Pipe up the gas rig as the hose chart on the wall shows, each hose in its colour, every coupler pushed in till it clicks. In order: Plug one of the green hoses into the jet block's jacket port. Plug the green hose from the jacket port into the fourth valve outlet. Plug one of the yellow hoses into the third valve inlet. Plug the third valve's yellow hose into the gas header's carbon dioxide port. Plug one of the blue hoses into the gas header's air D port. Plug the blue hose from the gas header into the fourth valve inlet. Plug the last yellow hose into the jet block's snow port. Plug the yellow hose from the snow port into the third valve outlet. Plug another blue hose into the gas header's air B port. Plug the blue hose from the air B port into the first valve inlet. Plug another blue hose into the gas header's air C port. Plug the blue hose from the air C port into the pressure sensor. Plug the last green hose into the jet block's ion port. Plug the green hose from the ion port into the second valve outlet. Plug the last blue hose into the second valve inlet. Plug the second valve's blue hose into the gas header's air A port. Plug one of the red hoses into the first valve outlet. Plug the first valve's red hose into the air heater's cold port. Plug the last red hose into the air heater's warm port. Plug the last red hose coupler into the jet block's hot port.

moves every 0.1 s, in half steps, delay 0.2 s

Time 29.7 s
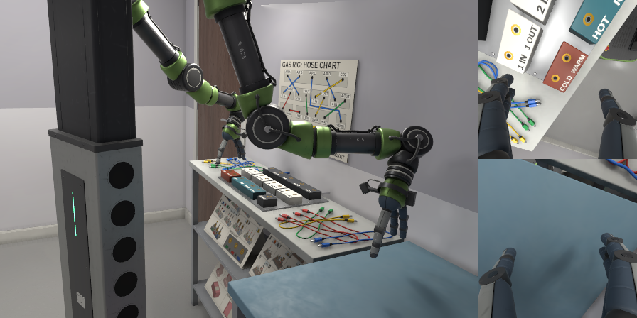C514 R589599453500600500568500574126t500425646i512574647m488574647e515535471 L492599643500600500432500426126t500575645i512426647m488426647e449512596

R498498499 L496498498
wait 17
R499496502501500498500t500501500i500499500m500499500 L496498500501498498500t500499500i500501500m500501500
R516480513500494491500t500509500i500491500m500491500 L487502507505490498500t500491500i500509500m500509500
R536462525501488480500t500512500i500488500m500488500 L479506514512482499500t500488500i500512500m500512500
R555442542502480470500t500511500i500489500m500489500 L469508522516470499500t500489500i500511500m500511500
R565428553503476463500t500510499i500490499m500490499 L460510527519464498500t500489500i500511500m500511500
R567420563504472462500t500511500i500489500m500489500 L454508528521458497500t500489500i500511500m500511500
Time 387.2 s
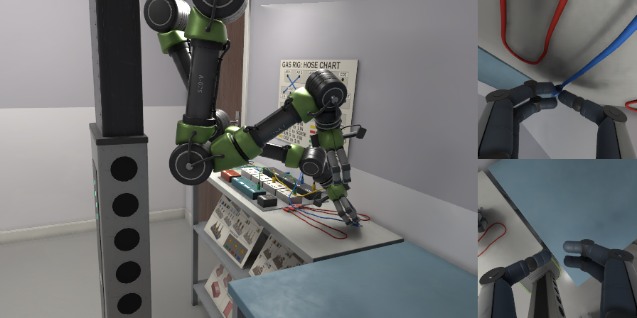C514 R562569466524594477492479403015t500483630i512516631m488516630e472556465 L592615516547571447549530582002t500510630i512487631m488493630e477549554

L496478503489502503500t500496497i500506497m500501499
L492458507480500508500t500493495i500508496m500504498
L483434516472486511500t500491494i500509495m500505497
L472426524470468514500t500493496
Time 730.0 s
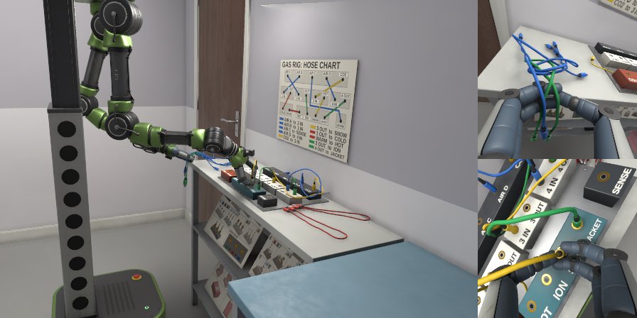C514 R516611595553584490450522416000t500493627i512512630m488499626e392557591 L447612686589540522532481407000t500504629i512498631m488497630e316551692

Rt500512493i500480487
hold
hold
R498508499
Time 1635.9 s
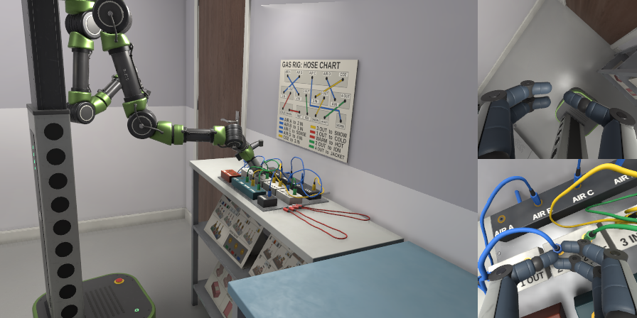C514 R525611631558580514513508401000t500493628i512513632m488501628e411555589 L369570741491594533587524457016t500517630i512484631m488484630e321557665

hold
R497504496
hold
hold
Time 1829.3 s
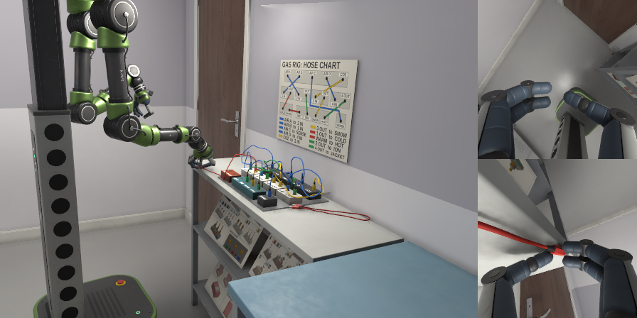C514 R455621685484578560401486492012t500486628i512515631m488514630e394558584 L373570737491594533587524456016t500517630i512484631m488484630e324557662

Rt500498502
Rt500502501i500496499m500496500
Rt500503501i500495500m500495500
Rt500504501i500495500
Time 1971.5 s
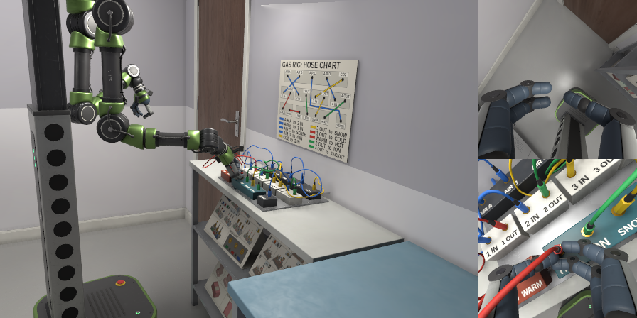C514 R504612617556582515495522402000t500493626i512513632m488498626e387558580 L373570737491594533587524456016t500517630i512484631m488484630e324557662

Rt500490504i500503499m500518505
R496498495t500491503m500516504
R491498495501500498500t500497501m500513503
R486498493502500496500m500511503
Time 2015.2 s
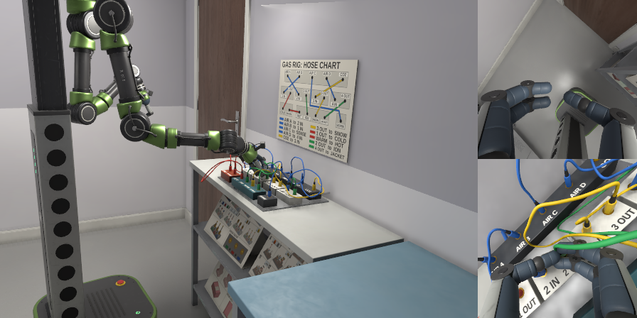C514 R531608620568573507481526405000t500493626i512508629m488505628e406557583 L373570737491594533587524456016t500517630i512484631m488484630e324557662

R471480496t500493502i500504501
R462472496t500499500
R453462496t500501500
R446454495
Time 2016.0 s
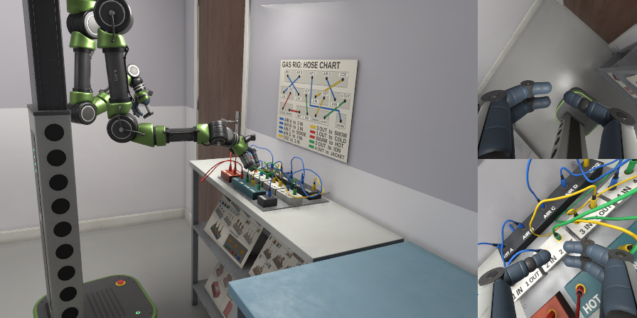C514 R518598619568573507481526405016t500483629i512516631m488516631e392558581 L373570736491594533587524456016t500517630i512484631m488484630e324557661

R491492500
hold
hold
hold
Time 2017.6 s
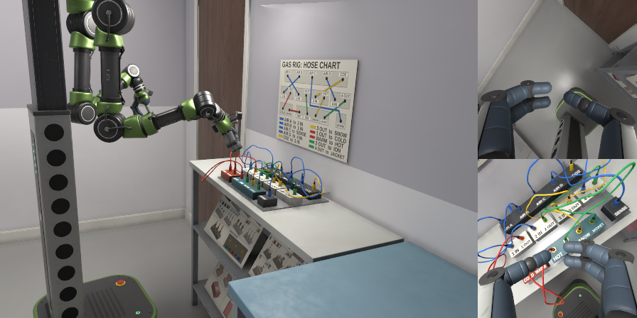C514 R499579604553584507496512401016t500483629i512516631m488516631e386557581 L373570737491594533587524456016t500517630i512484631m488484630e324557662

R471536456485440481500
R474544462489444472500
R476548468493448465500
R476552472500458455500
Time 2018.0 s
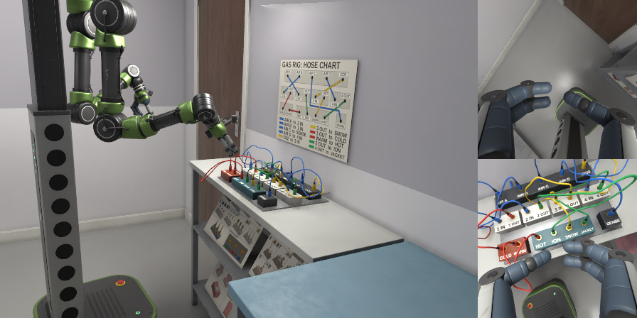C514 R494583597555582516525502403016t500483629i512516631m488516631e385557582 L373570736491594533587524456016t500517630i512484631m488484630e324557662

R476556477508466450500
R478556482515478445500
R480556487519486440500
R481554493524496440500
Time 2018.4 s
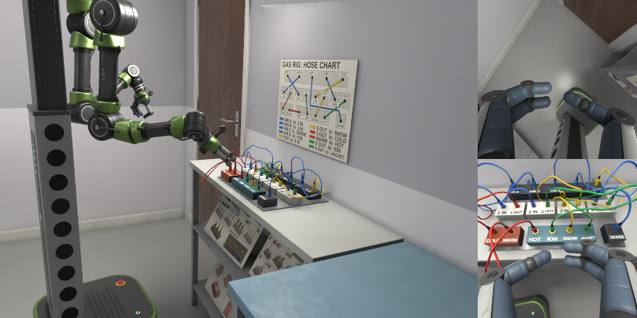C514 R491592593567567532547494412016t500483629i512516631m488516631e380557584 L373570736491594533587524456016t500517630i512484631m488484630e324557662

R482554495526502439500
R483554498528506440500
R484554501530508441500
R484558505527512442500
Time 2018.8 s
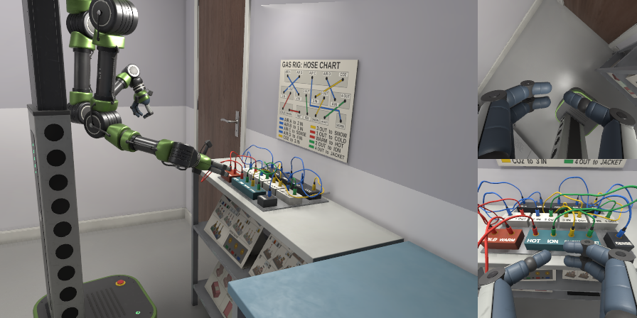C514 R489600592584536541547490412016t500483629i512516631m488516631e375556588 L373570736491594533587524456016t500517630i512484631m488484630e324557662

R481564511526514441500
R477574519519520445500
R475580528512524450500
R473574531504524466500
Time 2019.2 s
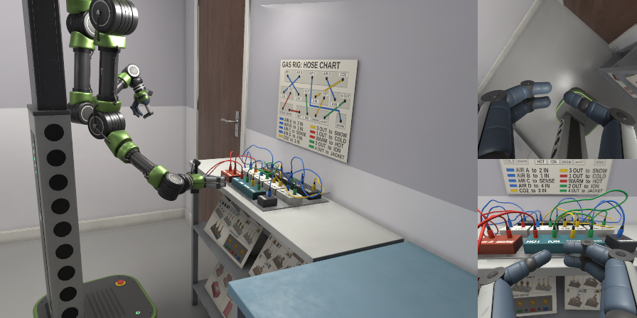C514 R486610594593495537537490408016t500483629i512516631m488516631e381557586 L373570736491594533587524456016t500517630i512484631m488484630e324557662

R477558528497522480500
R484536519
R490518511497506496500
hold
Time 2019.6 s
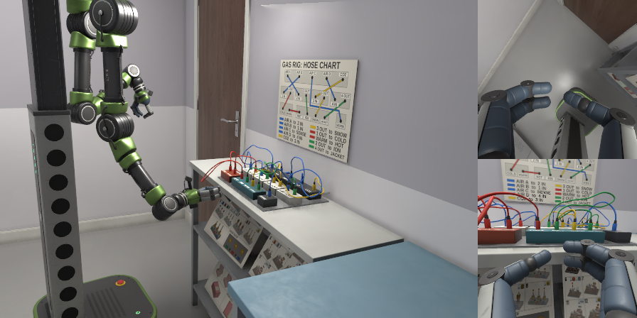C514 R483620598594480526524487404016t500483629i512516631m488516631e388558582 L373570736491594533587524456016t500517630i512484631m488484630e324557662

hold
hold
hold
R496466498504494502500t500492500i500508500m500509500
R495432497506488501500t500483501i500516501m500517501
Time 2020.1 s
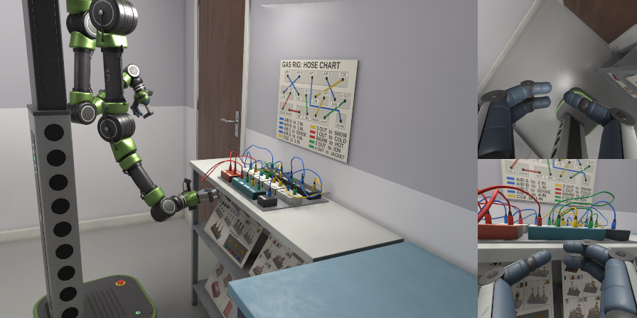C514 R482621599595479525522486404016t500483629i512516631m488516631e390558581 L373570736491594533587524456016t500517630i512484631m488484630e324557662

R492400494510472507500t500479508i500521508m500521508
R488390492510456512500
R487396491506446523500
R487412491499444533500
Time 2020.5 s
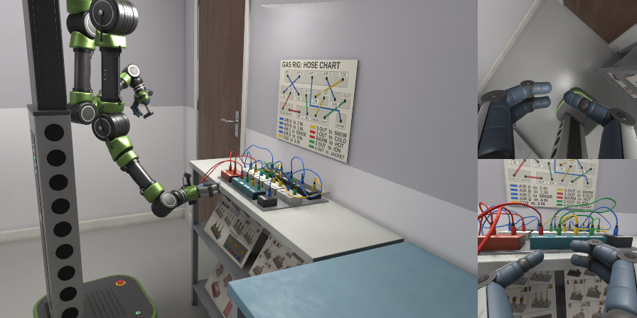C514 R482611599592480533531490406050t500466634i512533635m488533635e380557586 L373570736491594533587524456016t500517630i512484631m488484630e324557662

R489430495489450544500
R490442497480458548500
R492454503474466552500
R490462506470474554500
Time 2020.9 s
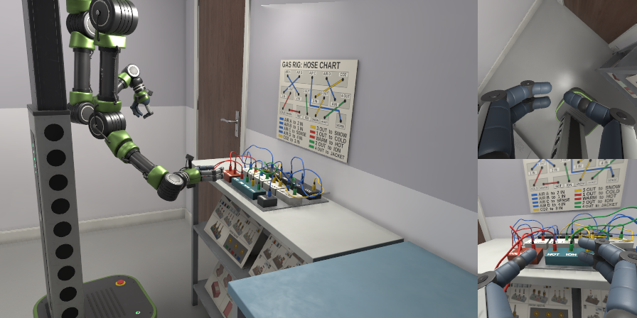C514 R480598598582494556556498417060t500461637i512538639m488538639e379557588 L373570736491594533587524456016t500517630i512484631m488484630e324557661

R492472507465482556500
R490476506462488557500
R490478502460496556500
R487476498459504553500
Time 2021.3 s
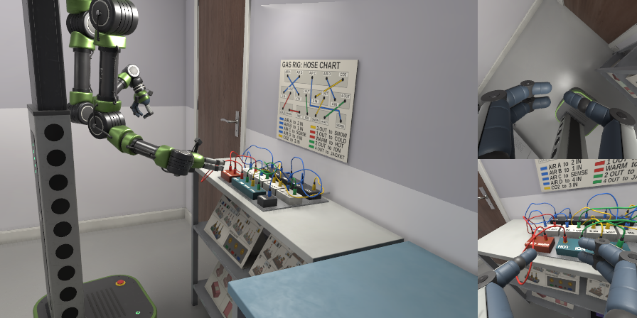C514 R478592600566533567570505429060t500461637i512538639m488538639e378556588 L373570736491594533587524456016t500517630i512484631m488484630e324557661

R487472495457512550500
R486466493456518547500
R484460492455526544500
R481454488456532543500
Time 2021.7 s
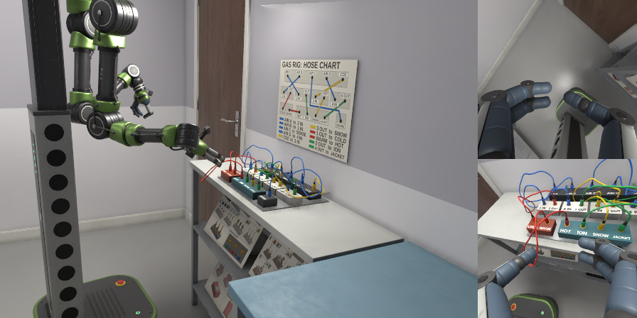C514 R476589599554562557567509426060t500461637i512538639m488538639e378556586 L373570736491594534587524456016t500517630i512484631m488484630e324557661

R479448489458538539500
R475442487460544534500
R472440488462550530500
R471440490467554526500
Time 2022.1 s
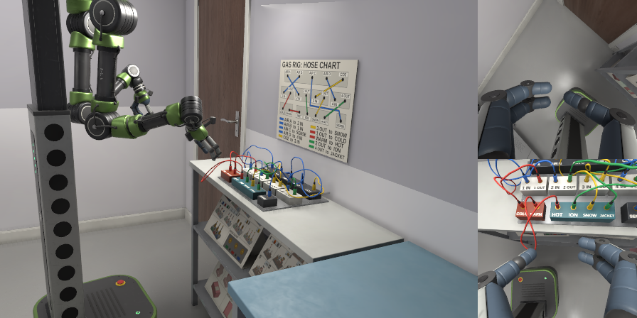C514 R473583597543586529553503415060t500461637i512538639m488538639e377556584 L373570736491594533587524456016t500517630i512484631m488484630e324557661

R472444493469556522500
R473450495469556516500
R477464497473544509500
R481480497479530503500
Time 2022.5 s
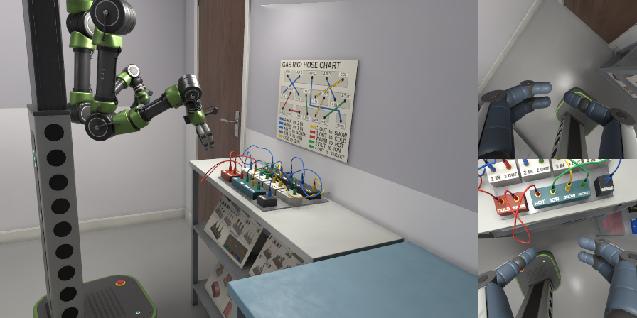C514 R469574595532595500526491404060t500461637i512538639m488538639e378557581 L373570736491594533587524456016t500517630i512484631m488484630e324557661

R487492495487516500500
hold
R496500498
hold
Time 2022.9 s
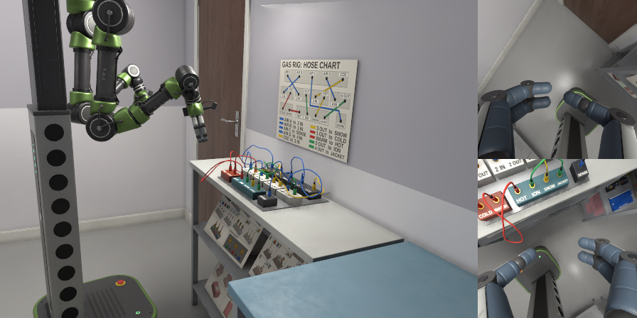C514 R466569594527594480507478403060t500461637i512538639m488538639e378557579 L373570737491594533587524456016t500517630i512484631m488484630e324557662

hold
R498500499
hold
hold
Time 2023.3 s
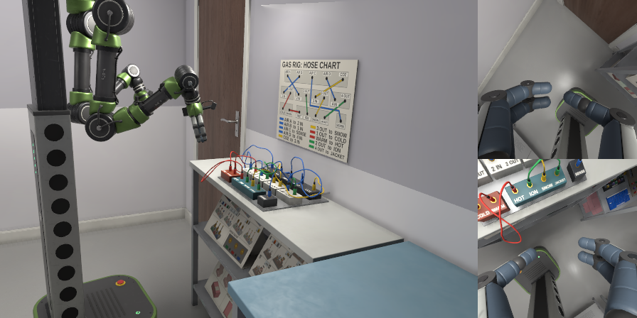C514 R465569594527594479505477403060t500461637i512538639m488538639e378557579 L373570736491594533587524456016t500517630i512484631m488484630e324557662

hold
hold
hold
hold
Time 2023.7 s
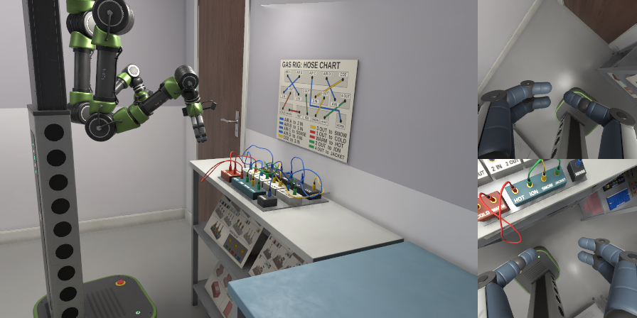C514 R465570594527594479506477403060t500461637i512538639m488538639e378557579 L373570736491594533587524456016t500517630i512484631m488484630e324557662

done
